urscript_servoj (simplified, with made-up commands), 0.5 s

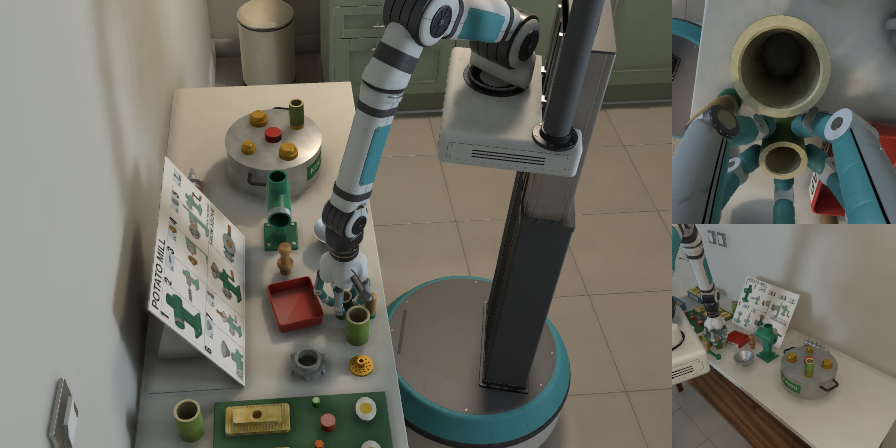R joints -57 53 107 0 20 76, 325 407 48, 0 0 -100, 94 -33 0, 32, tips 0 -25 147, 23 -7 147, 14 19 147, -14 19 147, -23 -8 147. Torso joints 835. Base. Camera 154 1493 1380, 12 -70 -71, -98 -18 1
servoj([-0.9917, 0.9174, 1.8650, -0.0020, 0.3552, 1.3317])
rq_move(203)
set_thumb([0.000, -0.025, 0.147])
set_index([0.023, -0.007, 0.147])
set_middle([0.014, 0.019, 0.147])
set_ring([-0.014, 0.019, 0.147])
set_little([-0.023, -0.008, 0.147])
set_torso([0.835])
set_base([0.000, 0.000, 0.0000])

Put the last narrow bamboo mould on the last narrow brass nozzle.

servoj([-0.9821, 0.8151, 1.9187, -0.0007, 0.4040, 1.3340])
rq_move(229)
set_thumb([0.000, -0.016, 0.143])
set_index([0.010, -0.003, 0.140])
set_middle([0.007, 0.009, 0.141])
set_ring([-0.006, 0.008, 0.140])
set_little([-0.011, -0.004, 0.141])
set_base([0.000, 0.000, -0.0001])
